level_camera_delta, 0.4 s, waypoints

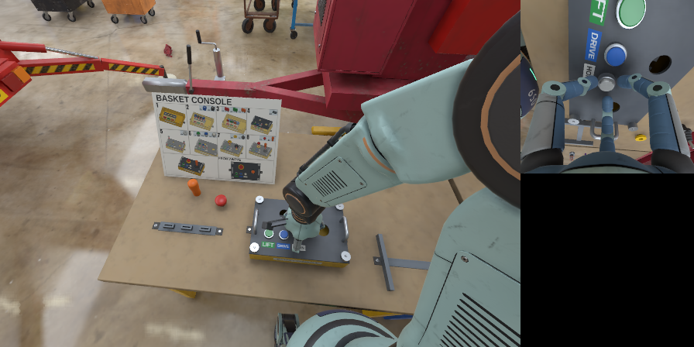R 116 615 219, 10 100 2, 34 -5 94, 32, tips 0 -24 145, 21 13 145, -21 12 145. Base. Camera 701, 0 82 57, 100 0 0

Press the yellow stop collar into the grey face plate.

R562451541499494502538t500481502i517509501m484509501 B500500500
